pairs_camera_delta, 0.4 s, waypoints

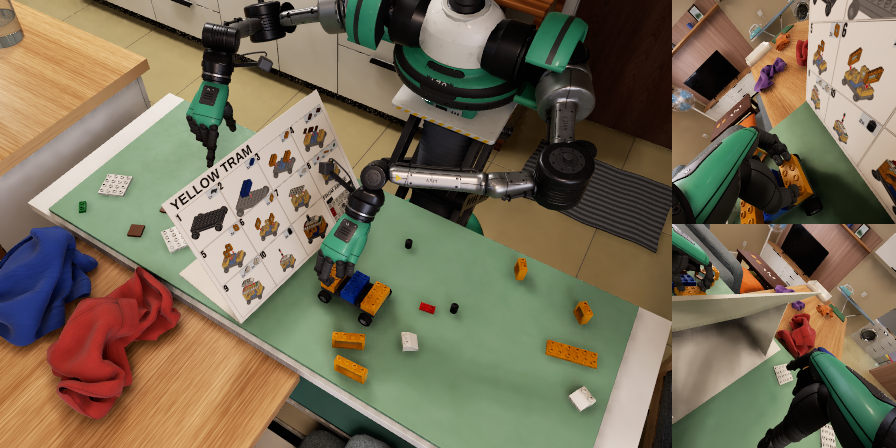R -250 -174 1198, 0 62 79, -31 75 -59, 71, tips 15 -12 123, 16 105 124, 6 43 75, -10 40 67, -22 38 62. L -3 91 1123, -2 64 77, 58 -62 53, 34, tips 15 -22 125, 23 -70 125, 6 -71 125, -10 -40 66, -21 -39 59. Base. Camera 1017, 0 -62 -78

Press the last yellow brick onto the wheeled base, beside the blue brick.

R: position x=-7 y=+5 z=+4 grip=-20 thumb thumb_x=+0 thumb_y=+16 thumb_z=+1 index index_x=+0 index_y=-16 index_z=+0 middle middle_x=+0 middle_y=+0 middle_z=+0 ring ring_x=-1 ring_y=-1 ring_z=+0 little little_x=+0 little_y=+1 little_z=-2 | L: position x=+0 y=-5 z=-8 grip=+5 thumb thumb_x=+0 thumb_y=+2 thumb_z=-1 index index_x=+1 index_y=-4 index_z=+0 middle middle_x=+0 middle_y=-3 middle_z=+0 ring ring_x=+0 ring_y=+0 ring_z=+0 little little_x=+0 little_y=+0 little_z=+0 | base forward=+0 left=+0 turn_left=+0.0
